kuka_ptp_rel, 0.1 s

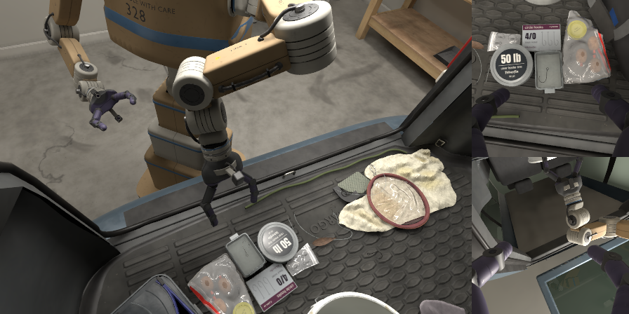R joints 8 33 -59 106 8 28 -48, 333 -11 230, 44 83 34, -89 36 27, 85, tips 0 -51 146, 0 50 147. L joints 110 31 -121 104 -83 -14 -54, 455 372 196, 29 41 -87, 81 -58 0, 92, tips 0 54 146, 0 -54 147. Torso joints 514. Camera 726 440 800, -55 -16 -82, -36 93 6

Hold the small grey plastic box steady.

R: PTP_REL {A1 -0.44, A2 -0.12, A3 0.83, A4 0.07, A5 -0.79, A6 0.13, A7 -0.32}
R: GRIP(84.8)
L: PTP_REL {A1 0.40, A2 0.10, A3 -0.28, A4 0.50, A5 0.10, A6 0.07, A7 0.30}
SET_torso({t1 -8.8})
